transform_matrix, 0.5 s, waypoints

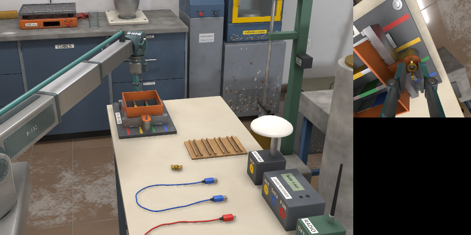R 557 840 87, 0 0 -100, 42 91 0, 20. Base. Camera 341 -971 804, 19 88 -43, 98 -21 0
matrix: -0.906 0.424 0.000 0.557 0.424 0.906 0.001 0.840 0.000 0.001 -1.000 0.087; gripper: 0.020
base: 0.000 0.000 0.000

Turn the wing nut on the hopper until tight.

matrix: -0.904 0.428 0.000 0.557 0.428 0.904 0.001 0.840 0.000 0.001 -1.000 0.087; gripper: 0.000
